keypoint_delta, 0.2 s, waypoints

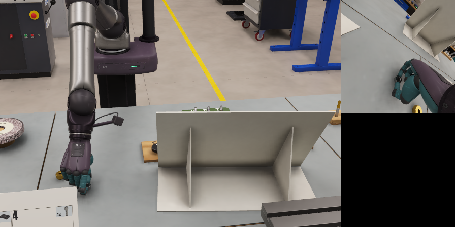R -231 699 882, 0 100 0, -2 0 -100, 8, tips 17 31 106, 18 63 107, 6 45 63, -10 42 56, -22 42 51. Base. Camera 699, 0 47 88, 100 0 0

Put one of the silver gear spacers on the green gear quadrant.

R510436538501501445502491455t500502499i500498499m500500503r500500502l501499502 B500500500
